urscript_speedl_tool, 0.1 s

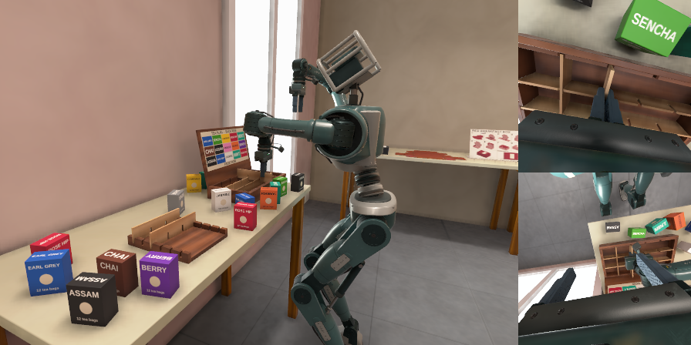R 192 5 1461, 0 100 0, -36 0 -93, 110. L 26 323 1394, -2 100 1, -43 1 -90, 4. Base. Camera 405, 0 22 98, 100 -2 0

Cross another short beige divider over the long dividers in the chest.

speedl(in_tool([0.000, 0.000, 0.000, 0.00, 0.00, 0.00]), a=5) # right
rq_move(0) # right
speedl(in_tool([-0.005, 0.001, 0.062, 0.04, 0.05, 0.00]), a=5) # left
rq_move(255) # left
set_base([0.000, 0.000, 0.00])
